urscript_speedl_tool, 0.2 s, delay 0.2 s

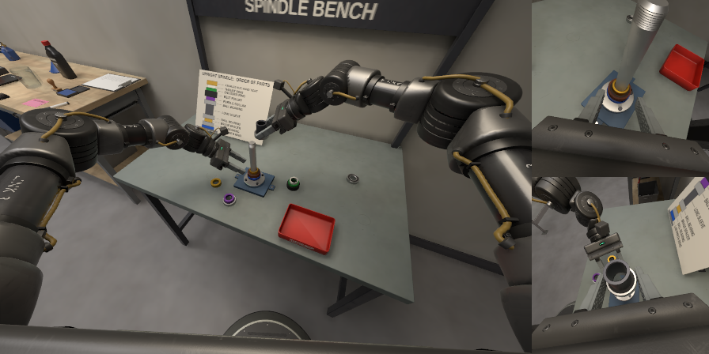R -14 370 549, -75 65 13, 18 0 98, 50. L -92 518 532, 77 64 3, 4 -1 -100, 54. Camera 624, 0 74 67, 100 0 0

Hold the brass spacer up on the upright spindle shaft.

speedl(in_tool([-0.214, 0.103, 0.008, -0.15, -0.01, 0.14]), a=5) # right
rq_move(163) # right
speedl(in_tool([0.017, -0.001, 0.059, 0.00, 0.00, 0.00]), a=5) # left
rq_move(130) # left
